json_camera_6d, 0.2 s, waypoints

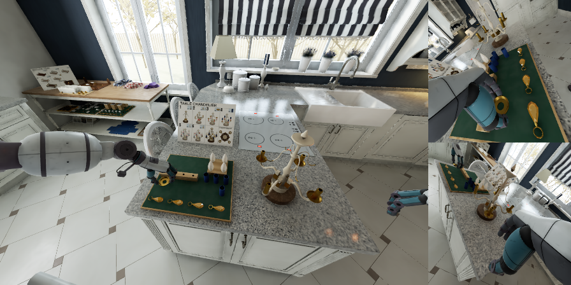R 593 239 421, 0 77 64, -46 -57 68, 69, tips 22 13 154, 30 103 155, 6 102 155. L -260 198 741, 0 77 64, -97 16 -19, 51, tips 21 -22 153, 30 -93 155, 6 -92 154. Base. Head 13 40. Camera 696, 0 -77 -64
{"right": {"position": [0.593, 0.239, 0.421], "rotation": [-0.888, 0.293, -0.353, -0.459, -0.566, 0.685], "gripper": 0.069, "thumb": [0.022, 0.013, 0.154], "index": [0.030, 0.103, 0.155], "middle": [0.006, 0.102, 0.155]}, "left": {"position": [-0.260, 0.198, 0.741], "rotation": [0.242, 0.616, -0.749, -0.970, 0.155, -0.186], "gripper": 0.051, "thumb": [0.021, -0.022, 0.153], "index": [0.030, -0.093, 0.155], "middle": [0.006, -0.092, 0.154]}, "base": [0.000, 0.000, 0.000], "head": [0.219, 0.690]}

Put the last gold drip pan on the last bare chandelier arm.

{"right": {"position": [0.594, 0.240, 0.421], "rotation": [-0.893, 0.287, -0.348, -0.451, -0.569, 0.688], "gripper": 0.069, "thumb": [0.022, 0.012, 0.154], "index": [0.030, 0.103, 0.155], "middle": [0.006, 0.102, 0.155]}, "left": {"position": [-0.205, 0.190, 0.719], "rotation": [0.242, 0.615, -0.750, -0.970, 0.154, -0.186], "gripper": 0.036, "thumb": [0.021, -0.029, 0.152], "index": [0.030, -0.088, 0.154], "middle": [0.006, -0.089, 0.154]}, "base": [0.000, 0.000, 0.000], "head": [0.217, 0.690]}
